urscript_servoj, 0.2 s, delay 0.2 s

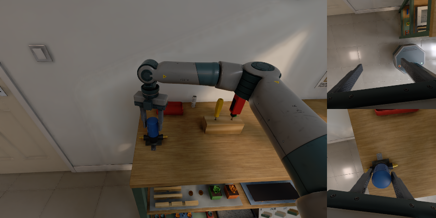R joints 98 16 -92 94 -82 90 -81, 595 -6 100, 0 0 -100, -37 -93 0, 63. L joints 19 120 2 121 126 -94 28, 342 478 287, 0 0 -100, 0 -100 0, 128. Torso joints 630. Base. Head -6 36. Camera 142 -7 521, 81 -9 -58, -10 -99 0
servoj([1.7161, 0.2832, -1.6004, 1.6336, -1.4316, 1.5752, -1.4105]) # right
rq_move(130) # right
servoj([0.3322, 2.0876, 0.0435, 2.1202, 2.1995, -1.6346, 0.4929]) # left
rq_move(0) # left
set_torso([0.630])
set_base([0.000, 0.000, 0.0000])
set_head([-0.1047, 0.6198])

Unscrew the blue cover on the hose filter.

servoj([1.7461, 0.2818, -1.6412, 1.6365, -1.4093, 1.5410, -0.3698]) # right
set_head([-0.1018, 0.6198])
